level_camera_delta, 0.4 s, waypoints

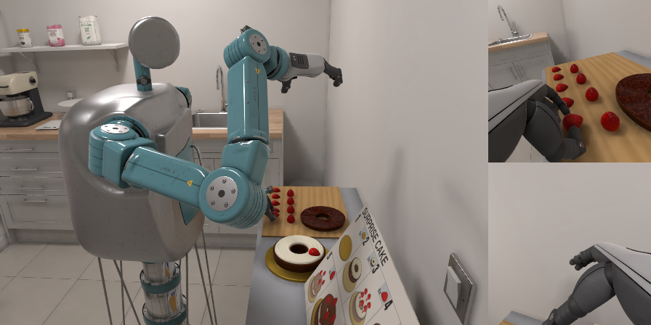R 146 156 882, 22 62 75, 97 -20 -12, 96, tips 15 -12 123, 21 106 124, 4 106 125. L 84 693 1218, 53 85 0, -1 0 -100, 13, tips 17 -27 107, 17 -66 108, 6 -44 67. Base. Camera 716, -1 37 93, 100 4 0

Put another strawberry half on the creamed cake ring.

R500500500 L501455474500557500497t500499499i501504499m500500499
